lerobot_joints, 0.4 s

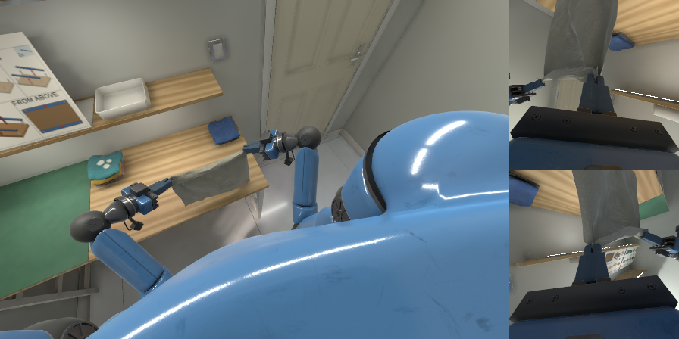R joints 21 -2 139 59 -102 -42, 447 -158 343, 52 70 -50, -80 60 0, 2. L joints 20 -6 135 57 -97 -48, 448 152 309, 52 -70 -50, 80 59 0, 3. Torso joints 767. Base. Camera 90 -27 856, 45 -20 -87, -41 -91 0
{"right_j1.pos": 21.2, "right_j2.pos": -1.7, "right_j3.pos": 138.7, "right_j4.pos": 58.7, "right_j5.pos": -101.9, "right_j6.pos": -42.4, "right_grip.pos": 2, "left_j1.pos": 20.0, "left_j2.pos": -5.7, "left_j3.pos": 135.2, "left_j4.pos": 57.0, "left_j5.pos": -97.3, "left_j6.pos": -48.3, "left_grip.pos": 3, "t1.pos": 767.1, "forward.pos": 0.0, "left.pos": 0.0, "turn_left.pos": 0.0}

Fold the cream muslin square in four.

{"right_j1.pos": 22.0, "right_j2.pos": -2.7, "right_j3.pos": 139.3, "right_j4.pos": 59.3, "right_j5.pos": -102.4, "right_j6.pos": -43.1, "right_grip.pos": 0, "left_j1.pos": 20.7, "left_j2.pos": -6.9, "left_j3.pos": 135.8, "left_j4.pos": 57.4, "left_j5.pos": -97.6, "left_j6.pos": -49.1, "left_grip.pos": 5, "t1.pos": 767.1, "forward.pos": -0.2, "left.pos": 0.0, "turn_left.pos": 0.0}
